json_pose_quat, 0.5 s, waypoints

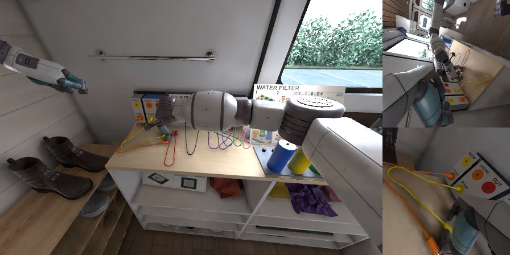R 819 142 0, 10 -14 -98, 84 54 1, 14, tips 24 34 133, 26 82 134, 9 54 93. L 744 436 282, 64 -5 -76, 8 100 0, 13, tips 24 -35 133, 26 -82 135, 9 -54 93. Base. Head 0 35. Camera 262 -1 455, 81 0 -58, 0 -100 0
{"right": {"position": [0.819, 0.142, 0.000], "rotation": [0.079, 0.477, 0.875, -0.039], "gripper": 0.014, "thumb": [0.024, 0.034, 0.133], "index": [0.026, 0.082, 0.134], "middle": [0.009, 0.054, 0.093]}, "left": {"position": [0.744, 0.436, 0.282], "rotation": [0.344, 0.038, 0.938, -0.012], "gripper": 0.013, "thumb": [0.024, -0.035, 0.133], "index": [0.026, -0.082, 0.135], "middle": [0.009, -0.054, 0.093]}, "base": [0.000, 0.000, 0.000], "head": [-0.002, 0.619]}

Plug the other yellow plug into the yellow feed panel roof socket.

{"right": {"position": [0.818, 0.142, -0.008], "rotation": [0.075, 0.476, 0.875, -0.044], "gripper": 0.007, "thumb": [0.024, 0.039, 0.133], "index": [0.026, 0.078, 0.135]}, "left": {"position": [0.745, 0.437, 0.281], "rotation": [0.343, 0.038, 0.938, -0.012], "thumb": [0.025, -0.035, 0.133], "middle": [0.009, -0.054, 0.092]}}
